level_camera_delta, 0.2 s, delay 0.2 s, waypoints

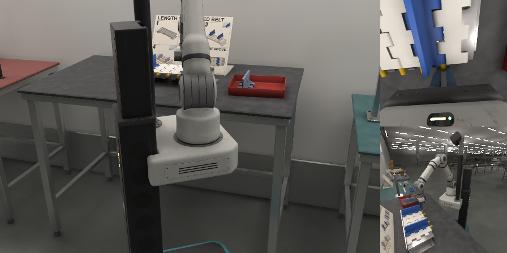R -19 526 1776, 0 100 -1, 95 -1 -31, 12. Base. Camera 585, -1 40 92, 100 2 0

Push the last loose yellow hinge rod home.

R500500501500500500514 B500500500
